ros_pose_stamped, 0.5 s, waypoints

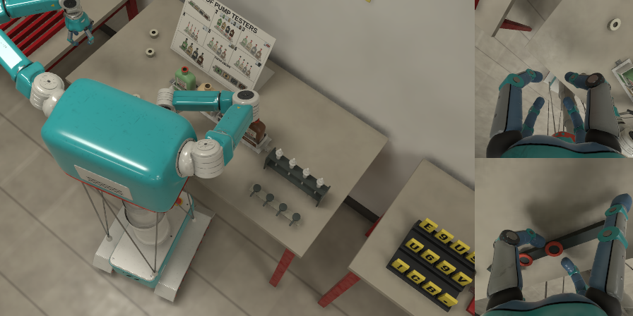R 262 -13 16, 1 1 -100, -100 -9 -1, 38, tips 0 -26 112, 94 0 110, 0 25 111, -96 0 108. L 350 362 279, -1 1 -100, 97 -24 -1, 50, tips 0 31 123, 32 0 123, 0 -32 123, -31 0 123. Base. Camera -539 -561 1796, 40 13 -91, 39 -92 4
right_pose: {position: {x: 0.2625, y: -0.0127, z: 0.0165}, orientation: {x: -0.738, y: 0.675, z: 0.003, w: 0.007}}
right_gripper: {position: 0.0375}
right_thumb: {thumb_x: 0.0000, thumb_y: -0.0255, thumb_z: 0.1115}
right_index: {index_x: 0.0941, index_y: 0.0000, index_z: 0.1105}
right_middle: {middle_x: 0.0000, middle_y: 0.0254, middle_z: 0.1109}
right_ring: {ring_x: -0.0960, ring_y: 0.0000, ring_z: 0.1083}
left_pose: {position: {x: 0.3499, y: 0.3622, z: 0.2791}, orientation: {x: -0.787, y: -0.616, z: 0.001, w: 0.006}}
left_gripper: {position: 0.0495}
left_thumb: {thumb_x: 0.0000, thumb_y: 0.0312, thumb_z: 0.1230}
left_index: {index_x: 0.0315, index_y: 0.0000, index_z: 0.1231}
left_middle: {middle_x: 0.0000, middle_y: -0.0317, middle_z: 0.1229}
left_ring: {ring_x: -0.0313, ring_y: 0.0000, ring_z: 0.1229}
base: {forward: 0.0000, left: 0.0000, turn_left: 0.000}

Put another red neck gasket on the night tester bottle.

right_pose: {position: {x: 0.2620, y: -0.0128, z: 0.0109}, orientation: {x: -0.738, y: 0.675, z: 0.003, w: 0.007}}
right_gripper: {position: 0.0359}
right_thumb: {thumb_x: 0.0000, thumb_y: -0.0230, thumb_z: 0.1110}
right_index: {index_x: 0.0967, index_y: 0.0000, index_z: 0.1079}
right_middle: {middle_x: 0.0000, middle_y: 0.0229, middle_z: 0.1108}
right_ring: {ring_x: -0.0956, ring_y: 0.0000, ring_z: 0.1085}
left_pose: {position: {x: 0.3499, y: 0.3624, z: 0.2791}, orientation: {x: -0.787, y: -0.616, z: 0.002, w: 0.007}}
left_gripper: {position: 0.0497}
left_thumb: {thumb_x: 0.0000, thumb_y: 0.0311, thumb_z: 0.1229}
left_index: {index_x: 0.0312, index_y: 0.0000, index_z: 0.1230}
left_middle: {middle_x: 0.0000, middle_y: -0.0322, middle_z: 0.1229}
left_ring: {ring_x: -0.0320, ring_y: 0.0000, ring_z: 0.1229}
